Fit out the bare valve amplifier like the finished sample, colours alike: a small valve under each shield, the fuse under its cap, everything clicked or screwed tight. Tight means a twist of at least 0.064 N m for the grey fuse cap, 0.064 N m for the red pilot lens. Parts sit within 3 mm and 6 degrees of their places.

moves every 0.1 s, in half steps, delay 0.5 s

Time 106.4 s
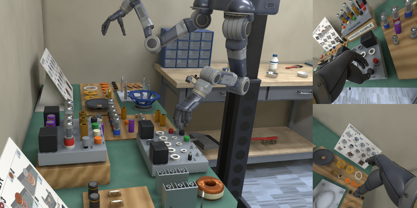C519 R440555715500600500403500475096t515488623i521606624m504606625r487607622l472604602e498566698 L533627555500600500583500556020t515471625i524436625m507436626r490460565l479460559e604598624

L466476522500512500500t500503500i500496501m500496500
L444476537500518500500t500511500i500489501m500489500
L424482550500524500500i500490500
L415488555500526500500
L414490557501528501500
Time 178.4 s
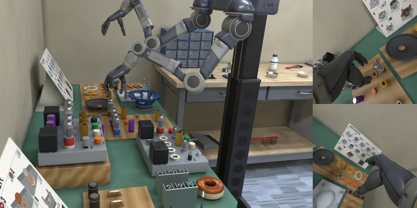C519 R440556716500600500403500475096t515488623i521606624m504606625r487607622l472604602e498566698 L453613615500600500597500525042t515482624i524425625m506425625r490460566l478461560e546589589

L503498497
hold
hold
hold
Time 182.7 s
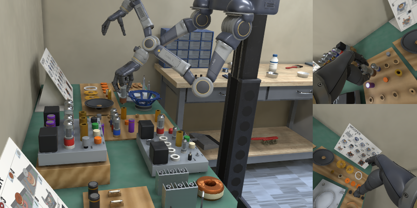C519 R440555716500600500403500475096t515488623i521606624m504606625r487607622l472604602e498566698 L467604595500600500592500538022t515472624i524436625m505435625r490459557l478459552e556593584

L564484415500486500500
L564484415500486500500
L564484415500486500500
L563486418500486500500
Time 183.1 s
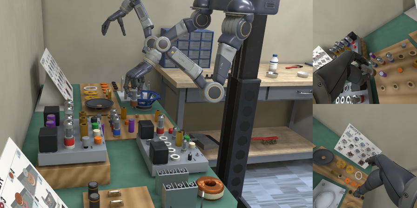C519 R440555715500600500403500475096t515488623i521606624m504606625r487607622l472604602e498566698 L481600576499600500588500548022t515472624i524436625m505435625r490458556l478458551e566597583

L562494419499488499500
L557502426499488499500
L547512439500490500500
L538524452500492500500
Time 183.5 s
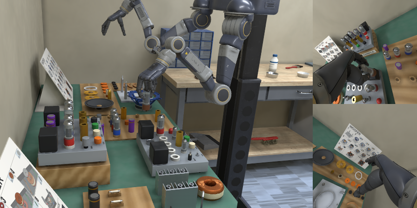C519 R440555715500600500403500475096t515488623i521606624m504606625r487607622l472604602e498566698 L495597557499600500582500557022t515472624i524436625m505435625r490458556l478458551e573599583

L529536463500494500500
L523546471500494500500
L518552478
L512554486499498499500
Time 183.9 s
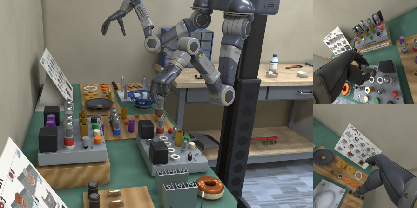C519 R440555715500600500403500475096t515488623i521606624m504606625r487607622l472604602e498566698 L508596539500600500576500565022t515472624i524436625m505435625r490458556l478458551e576599582

L507550493
L506542497
L503524500t503469488i497518493r500499500
hold
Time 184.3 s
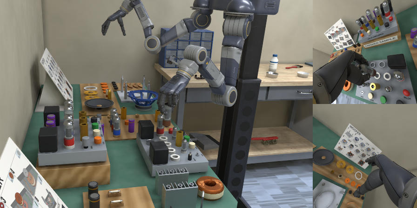C519 R440555715500600500403500475096t515488623i521606624m504606625r487607622l472604602e498566698 L515604530500600501572500569022t515472624i524436625m505435625r490458556l478458551e580601586

hold
hold
hold
hold
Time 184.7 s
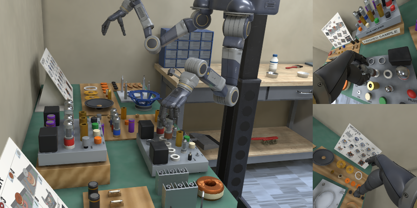C519 R440555715500600500403500475096t515488623i521606624m504606625r487607622l472604602e498566698 L517615528500600500572499570022t515472624i524436625m505435625r490458556l478458551e584602592

L503498503
hold
hold
hold
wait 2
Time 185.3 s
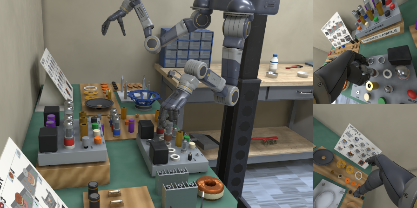C519 R440555715500600500403500475096t515488623i521606624m504606625r487607622l472604602e498566698 L517616528500600500572500570022t515472624i525437625m505435625r490457556l478458551e584602593

hold
L500502500
L497506500
L499512501
L501518501
L504524502
L504524502
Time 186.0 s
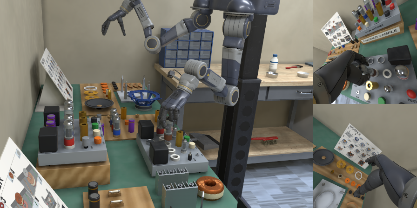C519 R440555715500600500403500475096t515488623i521606624m504606625r487607622l472604602e498566698 L517616528500600500572500570022t515472624i525437625m505435625r490457556l478458551e584602593

L503530503t505469488i496518493
L503536503
L506536503t504469488i496516494
L504526502
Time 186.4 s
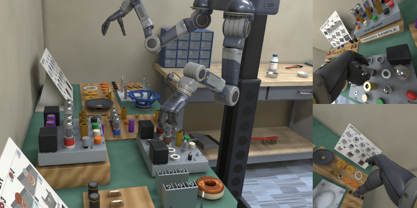C519 R440555715500600500403500475096t515488623i521606624m504606625r487607622l472604602e498566698 L516619528500600500572500570022t515472624i525437625m505435625r490457556l478458551e585602594

L504516502
L504506502
L503504500
hold
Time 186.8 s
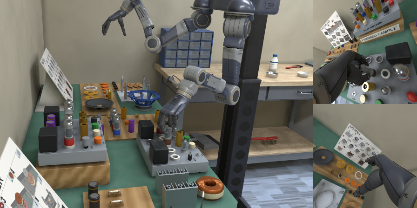C519 R440555716500600500403500475096t515488623i521606624m504606625r487607622l472604602e498566698 L516622528499600498572502570021t515473624i524437625m505435624r490457556l478458551e586602596

L504504502
hold
Lt503476492i498512496m501512496
L504502502t501491498i499504499m500504499
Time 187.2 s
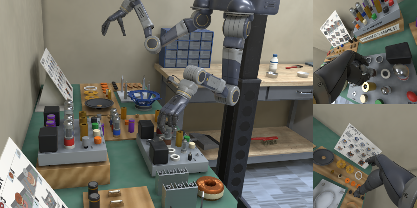C519 R440556715500600500403500475096t515488623i521606624m504606625r487607622l472604602e498566698 L516621528500600499572500570022t515473624i523437625m505435624r490457556l478458551e585603595

L504500502500502500500t500501500i500499500m500499500
L503500500t500502500i500498500m500498500
L503496500503498500500t500503500i500497500m500497500
L500476506t500504500i500496500m500496500
L492454512500500500500t500506500i500492500m500492500r500500503l501502502
L472446531500504500500t500504500m501493500r500501504l501503503e489494470
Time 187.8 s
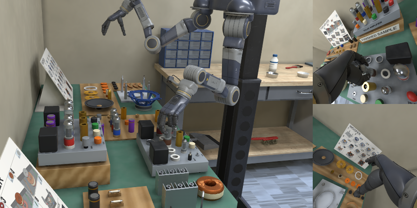C519 R440555715500600500403500475096t515488623i521606624m504606625r487607622l472604602e498566698 L516621528500600500572500570023t515473624i524436625m505435625r490457556l478458551e585602595

L452448552500506500500t500500501i500498500m501499500r500502507l500501504e483494467
L442462564500508500500t500498500r500501504l500501503
L434480573500508500500t500498500m501503500r500500504
L431492576500508500500r500500502l500500502
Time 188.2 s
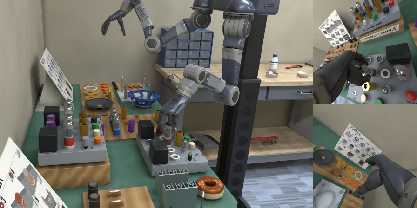C519 R440555715500600500403500475096t515488623i521606624m504606625r487607622l472604602e498566698 L516619529500600501572500570030t515477624i524432625m505431625r490457556l478458551e585602594

L431498576500510500500r500500502
L431502576500510500500r500500502l501500502
L430502575501508501500l501500502
L430502575501508501500r500501501
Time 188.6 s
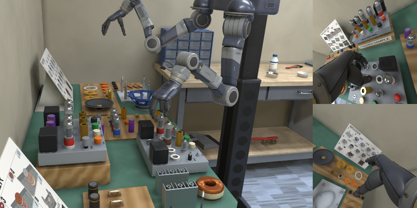C519 R440555715500600500403500475096t515488623i521606624m504606625r487607622l472604602e498566698 L506609539500600500575500567037t515479624i524428625m506427625r490459562l478460555e581601588

L433502575499510501500l500500502
L433502575499510501500l500500501
L431502576501508501500
L431502576501508501500e441474492
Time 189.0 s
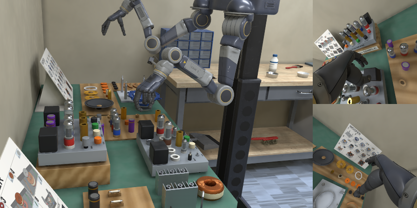C519 R440555715500600500403500475096t515488623i521606624m504606625r487607622l472604602e498566698 L491608555501600500579499561035t515478624i524428625m506428625r490459565l478461557e575600586

L433502575501510501500
L431502573500510500500
L433502575500508500500
L433506575501508501500
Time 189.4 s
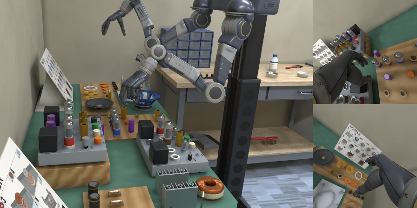C519 R440555715500600500403500475096t515488623i521606624m504606625r487607622l472604602e498566698 L475609572500600499583500556035t515478624i524428625m506428625r490460566l479461560e565597583

L437512571501510501500
L448518558500508503500
L458526546500506503500
L467534535
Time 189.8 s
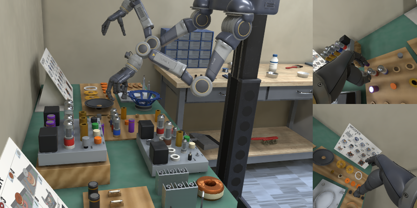C519 R440555715500600500403500475096t515488623i521606624m504606625r487607622l472604602e498566698 L459610589501600500587499550035t515478624i524428625m506428625r490460566l479461560e551591583

L475540529501504501500
L479548522
L485552516
L491554511500502500500
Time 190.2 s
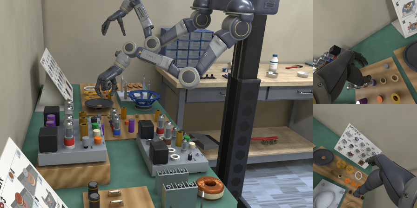C519 R440556716500600500403500475096t515488623i521606624m504606625r487607622l472604602e498566698 L444613604501600500590500545035t515478624i524428625m506428625r490460566l479461560e539583589

L495554507
L500548503
L501540501
L503522500
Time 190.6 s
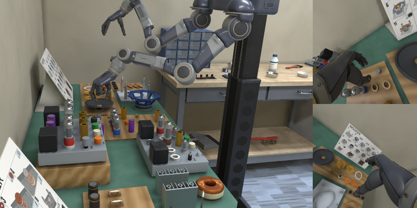C519 R440555716500600500403500475096t515488623i521606624m504606625r487607622l472604602e498566698 L438622611500600500591499542035t515478624i524428625m506428625r490460566l479461560e535581593

hold
L504498499
hold
hold
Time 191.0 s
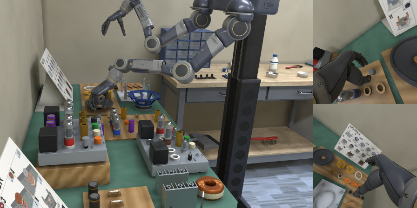C519 R440556716500600500403500475096t515488623i521606624m504606625r487607622l472604602e498566698 L436634613501600500591499541035t515478624i524428625m506428625r490460566l479461560e534580596

hold
hold
L503498497
hold
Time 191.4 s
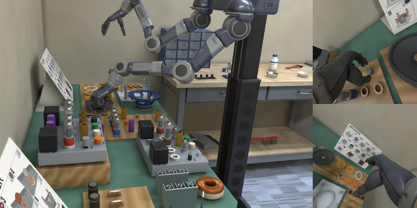C519 R440555716500600500403500475096t515488623i521606624m504606625r487607622l472604602e498566698 L436637614501600500591499541035t515478624i524428625m506428625r490460566l479461560e534580597

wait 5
L501508499
L501518499t500496500i500504500m500504500
L501526499i500505500
L501530499t500496500m500504500
L504518499t500496500i500505500m500504500
L504504499i500505500m500504500
Lt500496500i500505500m500504500
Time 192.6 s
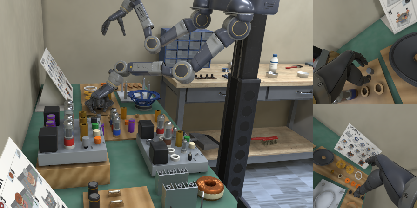C519 R440555716500600500403500475096t515488623i521606624m504606625r487607622l472604602e498566698 L436638613501600500591499541035t515478624i524428625m506428625r490460566l479461560e534580597

Lt500496500i500505500m500504500
Lt500496500i500505500m500504500
Lt500501500i499500500m500505500
L501494499t500496499i499502499m500501499
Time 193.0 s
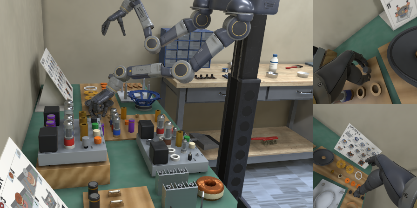C519 R440556716500600500403500475096t515488623i521606624m504606625r487607622l472604602e498566698 L435644613501600500591499541025t515474624i524434625m506433625r490460566l479461560e534580598

L503474497t501489497i499505498m500503498r500499498l500500498
L506448495t501485496i499506498r500500497l501500497
L516424485500496500500t501487496m499504498r500500497e508506473
L528410474500492500500t501488497i499507498m499505498r500500497l501499497e511508468
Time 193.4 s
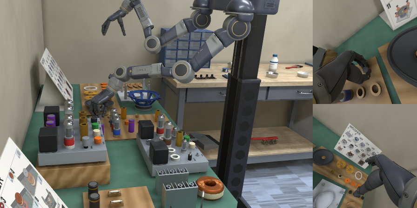C519 R440555716500600500403500475096t515488623i521606624m504606625r487607622l472604602e498566698 L435644613501600500591499541018t515471625i524438626m506437625r490460566l479461560e534580598

L540414458500488500500r500500497
L552426444500486500500t501487496i499509497m500506498r500500497l500500498
L563446432500482500500t501485495m500507497r500500497l500500498
L572462424499480499500t501484495i498509497l500500498
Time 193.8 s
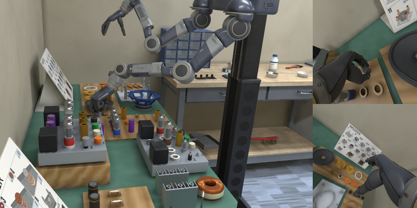C519 R440556716500600500403500475096t515488623i521606624m504606625r487607622l472604602e498566698 L436638613500600500591500541016t515470624i524439625m507438625r490460564l479461558e535581597

L575474421500478497500r500499497l500499498
L575482419501478499500l500499498
L575484419500478500500
L573484420499478499500i499509497r499499499l500499499
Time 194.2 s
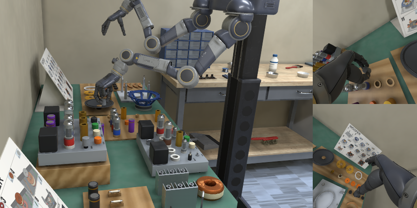C519 R440555716500600500403500475096t515488623i521606624m504606625r487607622l472604602e498566698 L443620605499600500587500549015t515469624i524439625m506438625r490460561l479460555e540585590

L573484420499478499500
L575484421499478499500
L575484421499478499500t500484495r500498499e541512492
L575484421500478500500
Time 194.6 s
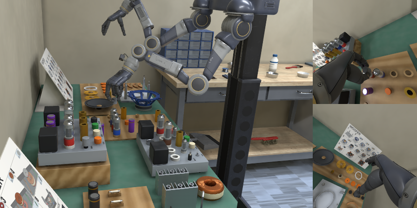C519 R440555716500600500403500475096t515488623i521606624m504606625r487607622l472604602e498566698 L459613588500600501579500562015t515469624i523439625m506439624r490459557l479459552e552591585

L573484420500480500500
L575482421500480497500t501487496i499508498m500506498
L573482423500478497500t501489497i499507498m500505498
L573484423500478500500
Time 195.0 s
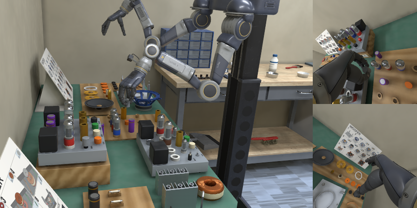C519 R440555715500600500403500475096t515488623i521606624m504606625r487607622l472604602e498566698 L475610570500600500567500574015t515469624i524439625m506439624r490458557l478458551e562596584

L573484423500478500500t501490497m500505498
L573482423499478499500i498506498
L573482420499478499500t501489497
L573482420500478500500
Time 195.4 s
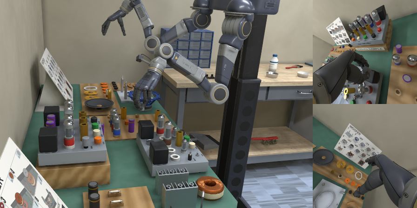C519 R440555715500600500403500475096t515488623i521606624m504606625r487607622l472604602e498566698 L491606553500600500554500584015t514469624i524439625m506438625r490457556l478458551e571598584

L573484423500480500500
L572490424499480499500e510496478
L564500434499480499500t501488497i499507498
L555510445499484501500t501489497
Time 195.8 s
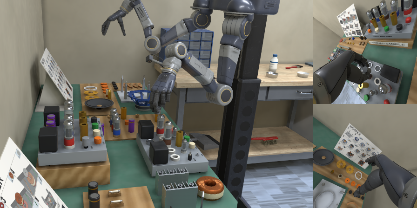C519 R440555715500600500403500475096t515488623i521606624m504606625r487607622l472604602e498566698 L507603535500600500539500592015t515469624i524439625m506438625r490457556l478458551e575599584

L543524455499488501500
L536534462499490499500
L528544472499492499500
L522552480500494500500
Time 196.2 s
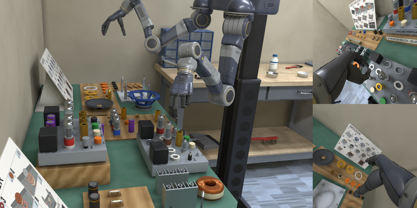C519 R440555715500600500403500475096t515488623i521606624m504606625r487607622l472604602e498566698 L523600518500600501524499597016t515469624i524439625m506438625r490457556l478458551e576599580

L515556487500496500500
L510558493499496501500
L506552497
L503542500
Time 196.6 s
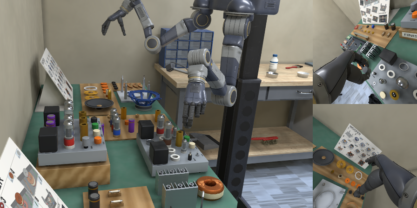C519 R440555715500600500403500475096t515488623i521606624m504606625r487607622l472604602e498566698 L533605507500600500514500599015t515469624i524439625m506438625r490457556l478458551e579599580

L503524500
hold
hold
hold
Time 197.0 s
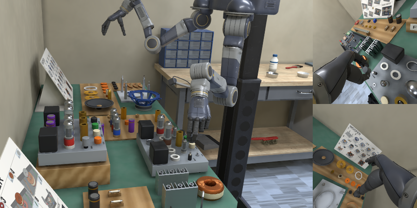C519 R440555715500600500403500475096t515488623i521606624m504606625r487607622l472604602e498566698 L536615503500600501511499599015t515469624i524439625m506438625r490457556l478458551e582601585

hold
hold
L501498504
hold
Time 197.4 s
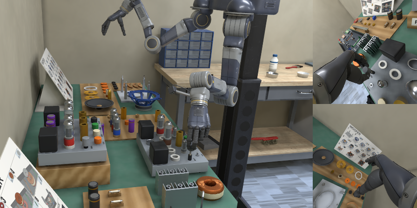C519 R440555715500600500403500475096t515488623i521606624m504606625r487607622l472604602e498566698 L536623503500600500510500600015t515469624i524439625m506438625r490457556l478458551e583601588

hold
L501500501
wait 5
L501502499
L499506499
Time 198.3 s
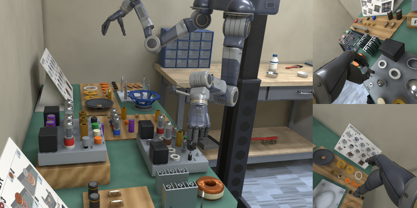C519 R440555715500600500403500475096t515488623i521606624m504606625r487607622l472604602e498566698 L536623503500600500510500600015t515469624i524439625m506438625r490457556l478458551e583601588

L500510500
L501514501
L503518500
L503518500
L503518500
L501516501500508500500
L500508500500544500500e517502501
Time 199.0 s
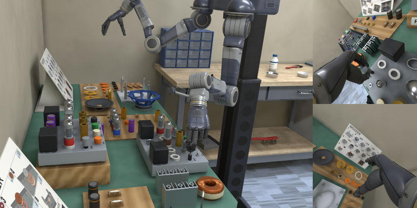C519 R440555715500600500403500475096t515488623i521606624m504606625r487607622l472604602e498566698 L536625503500600500510500600015t515469624i524439625m506438625r490457556l478458551e583601588

L500502500500582500500e532500487
L501500501500600500500t502488497e538494471
L501500501500606500500t502486496i499507497
L501500501501608501500t502484495i499508497m500506498e524482435
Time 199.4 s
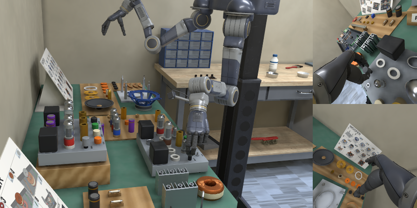C519 R440555715500600500403500475096t515488623i521606624m504606625r487607622l472604602e498566698 L536629503500600500510500600015t515469624i524439625m506438625r490457556l478458551e583602590

L501500501500608503500i498509497
L500500500500608503500
L500500500501608501500t501484495
L500500500500608500500
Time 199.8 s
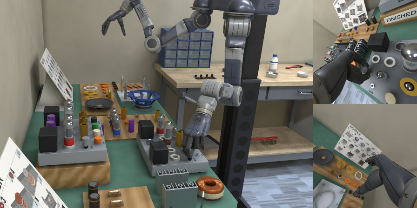C519 R440555715500600500403500475096t515488623i521606624m504606625r487607622l472604602e498566698 L536630503501600500558499581015t515470624i524440625m506439625r490457556l478458551e589601587

L500500500500608500500t500487496i499507497m500504498
L499500501500608500500t500495499i500503499m500502499
L499498501501598501500t500501500i500499500m500499500
L500498503501526501500t500502500i500498500m500498500
